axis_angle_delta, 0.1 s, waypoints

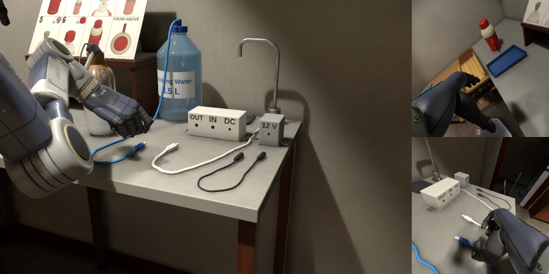R 509 -350 60, 42 -13 -90, -29 -96 1, 17, tips 17 25 107, 17 69 108, 6 44 74, -10 40 66, -21 39 59. L 481 -64 313, 2 -3 -100, -35 -93 3, 96, tips 15 12 123, 21 -106 124, 4 -106 125, -13 -107 122, -28 -104 102. Camera -266 -561 331, 94 5 -34, 5 -100 0

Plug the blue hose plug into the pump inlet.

right position: 0.9 0.2 -1.4; rotation: 0.05 -0.28 -0.96 1.8; gripper: 1.6; thumb: 0.0 0.0 0.0; index: -0.1 0.0 0.0; middle: 0.0 0.0 0.1; ring: 0.0 0.0 0.0; little: 0.1 0.0 0.0
left position: 0.0 0.0 0.0; rotation: -0.75 -0.66 0.09 0.1
